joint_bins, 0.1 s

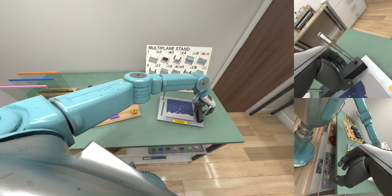R joints 85 82 -70 102 125 -87 -71, 383 -369 232, 0 0 -100, -3 100 0, 26, tips 16 26 125, 24 67 126, 6 68 126. L joints 79 -5 -84 42 88 -54 -30, 564 -82 47, -4 9 -99, -31 94 10, 35, tips 15 -22 124, 23 -72 125, 6 -72 125. Torso joints 312. Base. Head 28 49. Camera 135 37 544, 57 31 -76, 47 -88 0

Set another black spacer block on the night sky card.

128 128 128 128 128 128 128 70 128 128 128 128 128 128 128 128 128 128 128 128 129 128 128 129 94 128 128 128 128 128 128 128 128 128 128 128 128 128 128 128
